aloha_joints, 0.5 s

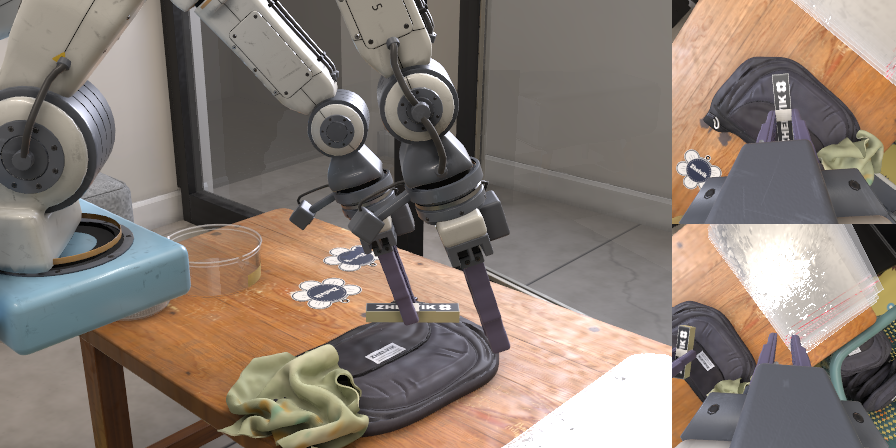R joints 41 26 131 3 4 -3, 582 -448 609, 24 -21 -95, -66 -75 0, 20. L joints -48 58 82 0 21 1, 675 -256 532, 22 -24 -95, -74 -68 0, 21. Torso joints 411. Camera -44 -890 1018, 64 68 -36, 72 -69 -2
[-0.840, 1.006, 1.429, 0.003, 0.373, 0.009, 0.26, 0.718, 0.459, 2.286, 0.055, 0.069, -0.056, 0.25, 0.411]

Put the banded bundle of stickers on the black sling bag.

[-0.854, 1.158, 1.231, -0.001, 0.408, 0.008, 0.14, 0.718, 0.459, 2.286, 0.057, 0.070, -0.058, 0.25, 0.411]
